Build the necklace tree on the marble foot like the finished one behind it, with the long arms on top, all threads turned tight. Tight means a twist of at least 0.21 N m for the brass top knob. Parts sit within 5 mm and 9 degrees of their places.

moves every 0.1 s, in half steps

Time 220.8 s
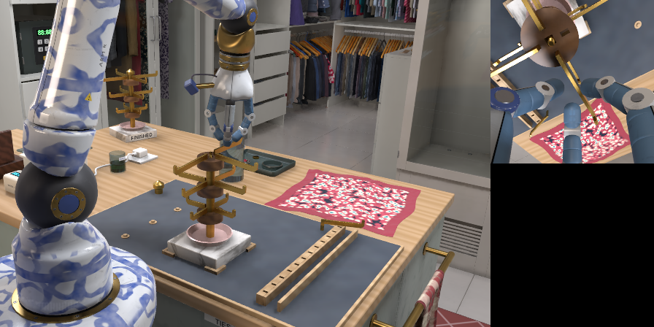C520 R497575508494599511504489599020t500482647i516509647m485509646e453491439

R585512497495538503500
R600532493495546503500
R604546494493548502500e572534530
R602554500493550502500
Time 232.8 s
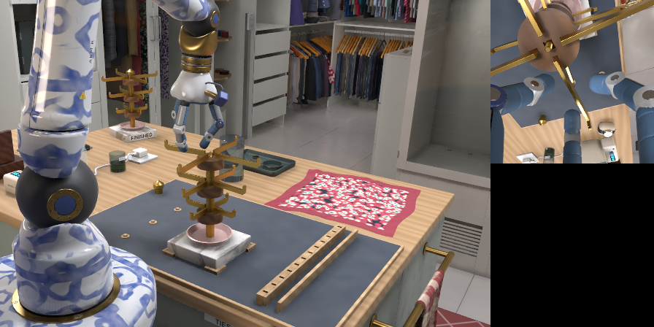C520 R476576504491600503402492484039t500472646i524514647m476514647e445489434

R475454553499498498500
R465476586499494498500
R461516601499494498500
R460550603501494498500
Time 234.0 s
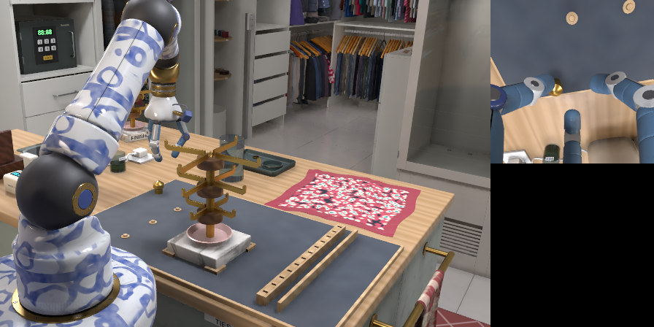C520 R454605562498600499404498472039t500472646i524514647m476514647e461519485

R468574582503496497500
R474564565501496496500
R484550539
R495534517
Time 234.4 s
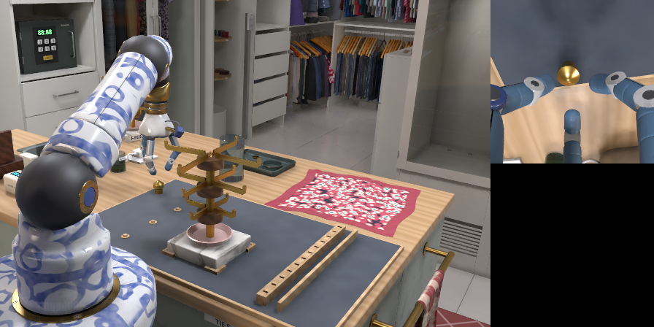C520 R448619576500600499405499469039t500472646i524514647m476514647e455537498

R500516506
hold
hold
hold
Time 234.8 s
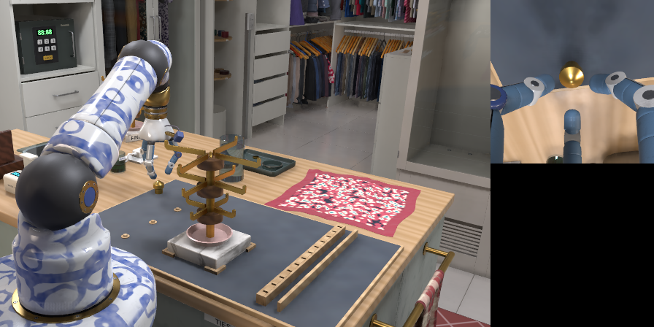C520 R448621577500600500405500469039t500472646i524514647m476514647e454538499

hold
R504510499
R505522497
R505528497
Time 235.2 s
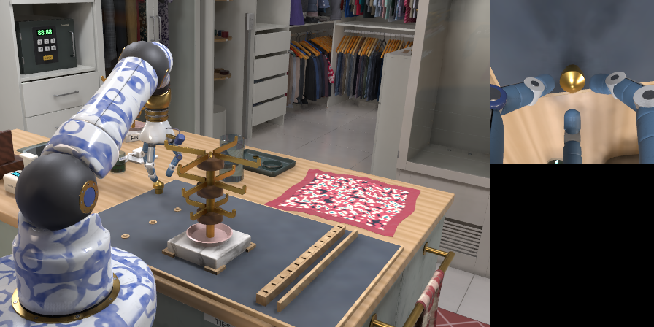C520 R449624577500600500405500469039t500472646i524514647m476514647e455539499

R502526499
R500526500
R498524499
hold
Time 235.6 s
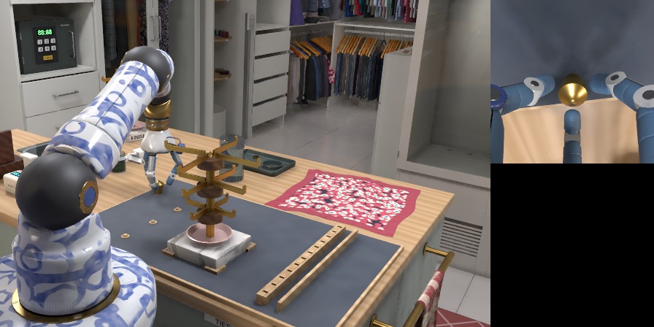C520 R449630577500600500405500469039t500472646i524514647m476514647e455541500

R500502500
hold
hold
Rt500502500i498499500m503498500
Rt500504500i496498500m505497500
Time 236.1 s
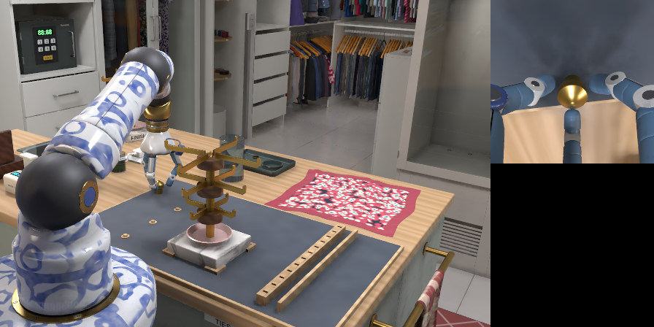C520 R449630577500600500405500469037t500473646i523513647m477513647e455541500

Rt500504500
Rt500504500i496498500m505497500
Rt500504500i496497500m505497500
Rt500504500i496497500m505497499
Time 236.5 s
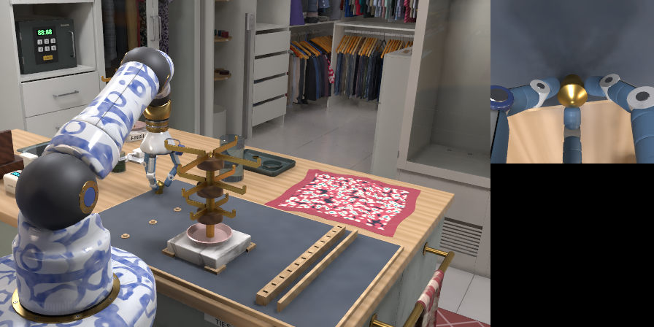C520 R449630577500600500405500469027t500478646i519511647m482510647e455541500

Rt500504500i499500500m500500499
Rt500502499i496498498m505497498
Rt500505498i492496496m510495496
Rt500507496i488493494m514492493
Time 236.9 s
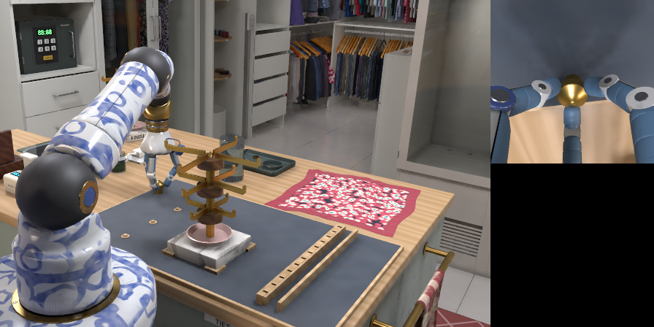C520 R449630577500600500405500469025t500479646i518510646m483510647e455541500

Rm512493494
hold
hold
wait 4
R501496498
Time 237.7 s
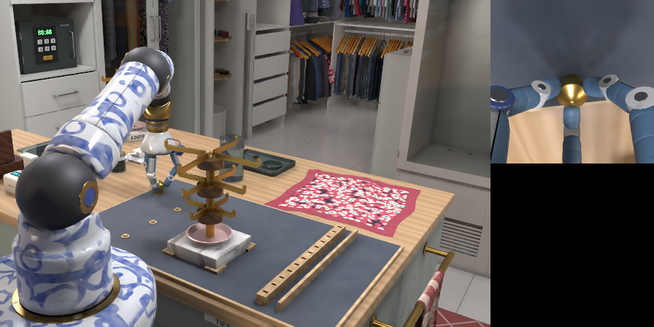C520 R449630577500600500405500469024t500479646i518510646m483509647e455541500

hold
R500498500
hold
R500486500
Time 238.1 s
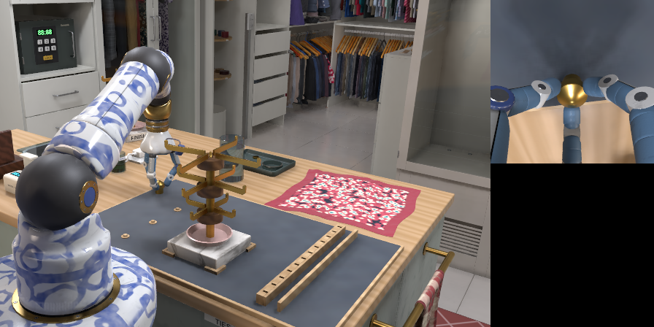C520 R449630577500600500405500469024t500479646i518510646m483509647e455541500

R502462499
R510440482
R522428455
R534422431
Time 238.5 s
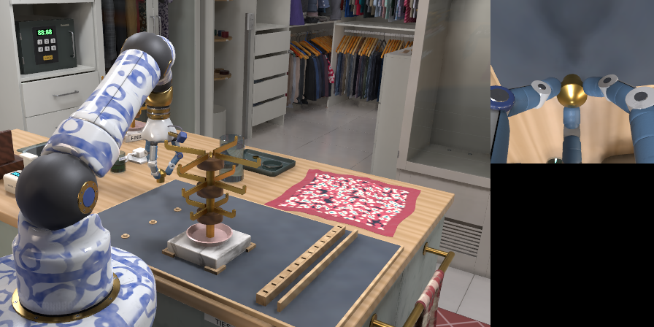C520 R451619572500600500405500469024t500479646i518510646m483509647e458532495

R540424418500498500500
R543428413
R545428409
R545428409t500508497i489494495m512495495
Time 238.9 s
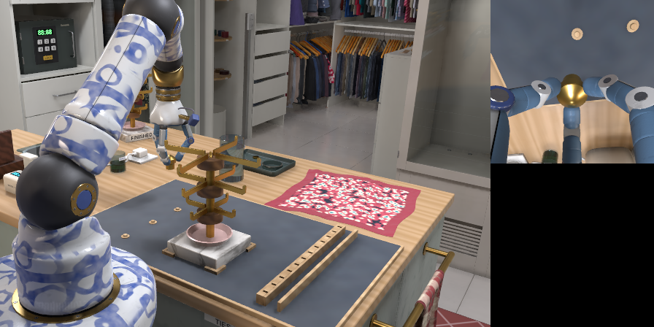C520 R460603554500600501405501469024t500479646i518510646m483509647e463512477

R545428409
R546428410
R546430410
R545430409
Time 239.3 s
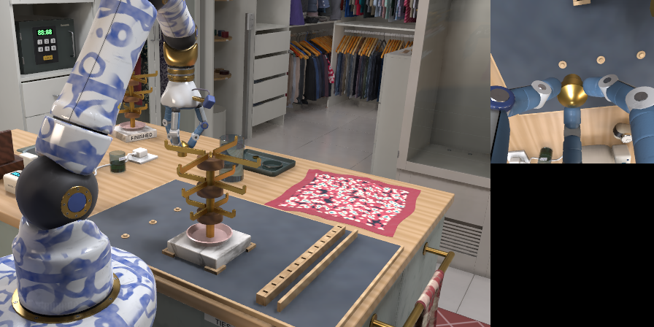C520 R470587534500600501405500469024t500480646i518510646m483510647e461499457

R544428411496498499500
R546432410
R550438406
R548452406
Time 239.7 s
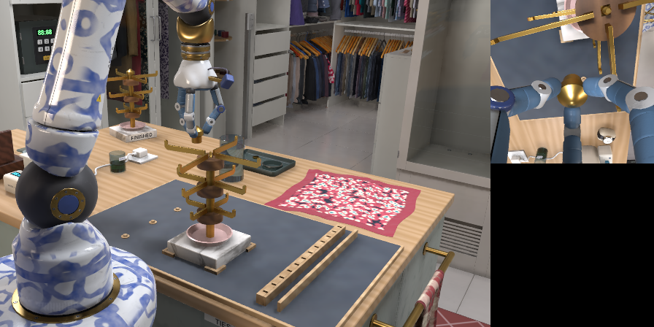C520 R480573514500600501405500468024t500480646i518510646m483510647e452491440

R545470409
R536492430
R521514460
R509520484
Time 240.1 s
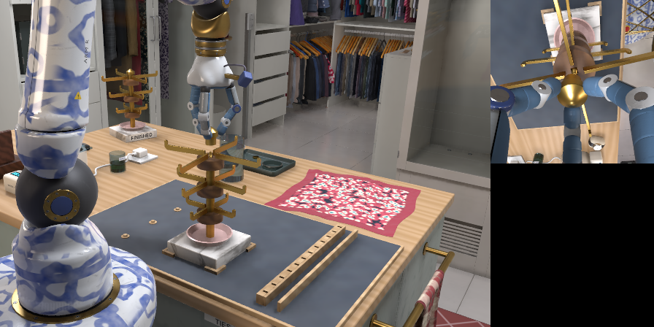C520 R487571499500600501405500468024t500480646i518510646m484510647e444489433

R504510495
hold
hold
hold
hold
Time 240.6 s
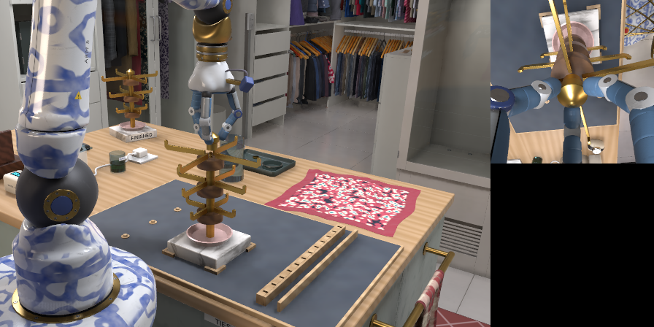C520 R488572498500600500405500468024t500480646i518510646m483510647e444489433

R498502501501500502500
R496504501
R498508499
R500508500
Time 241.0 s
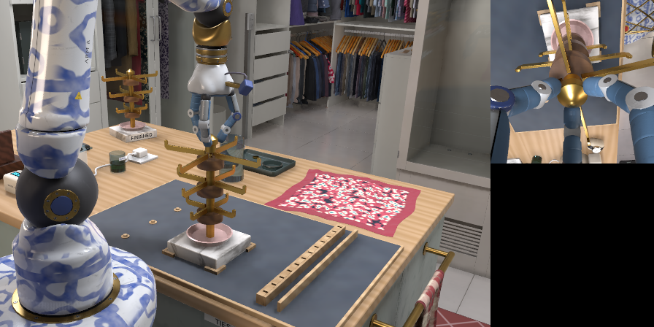C520 R487573499499600500405499468024t500480646i518510646m484510647e445489433

R500510500
R500510500
R500510500
R500508500
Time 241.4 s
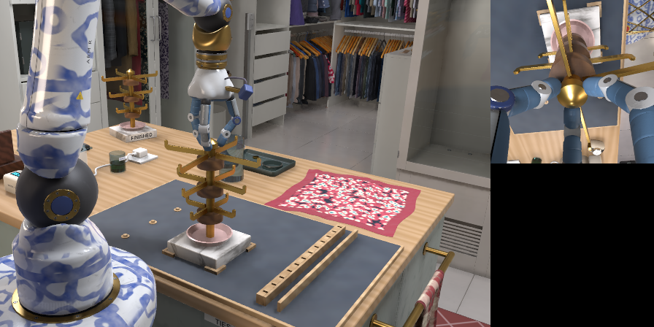C520 R487575499499600501405499468024t500480646i518510646m483510647e446489433

R500498500
hold
hold
hold
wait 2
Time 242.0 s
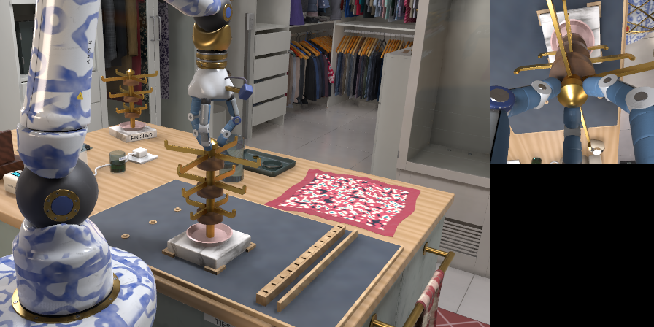C520 R487575499499600500405499468024t500480646i518510646m484510647e446489433

R501500498500546500500
R501500498499590502500t500511495i484492492m515492492
R501500498499606502500m516490491
R501500498498608501500t500512495i483492491
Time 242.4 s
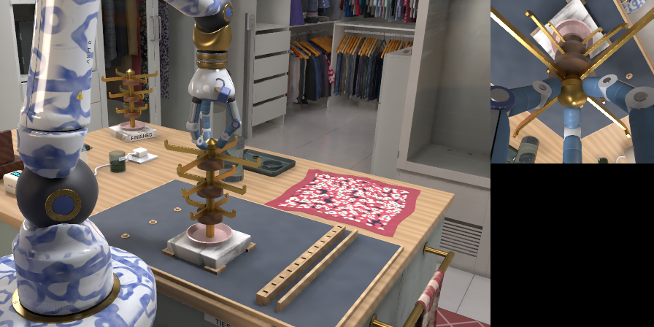C520 R487575499499600501405499531024t500480646i518510646m483510647e445489433

R500498500498608501500
R500500500499608502500
R499500498500606500500
R499500498500606500500
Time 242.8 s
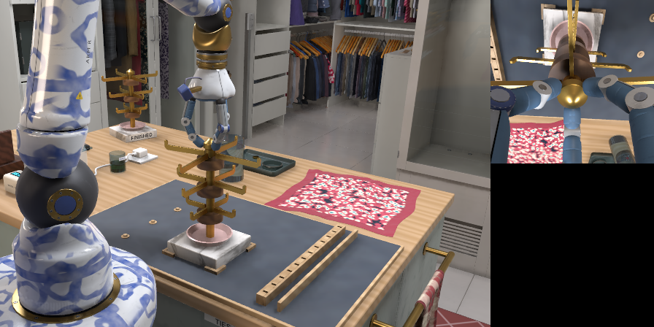C520 R487575499499600501458499591023t500480646i517510646m483510647e445489433

R498500499499608502500
R498498499499608502500
R500500500499608502500
R498500499499606502500
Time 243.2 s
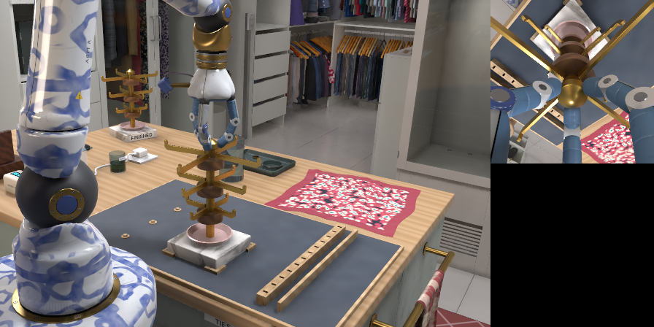C520 R487575499499600501538500593024t500480646i517510646m483509647e445489434

R498498499499606502500
R500500500499608502500
R498500499499608502500
R498498499499608502500
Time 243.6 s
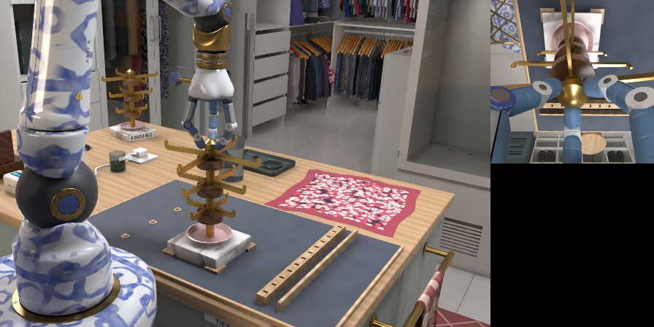C520 R487575499499600500593501536023t500480646i517510646m483510647e445489434

R500500500499608502500
R499500502500606500500
R499500502500606500500
R500500500499608502500
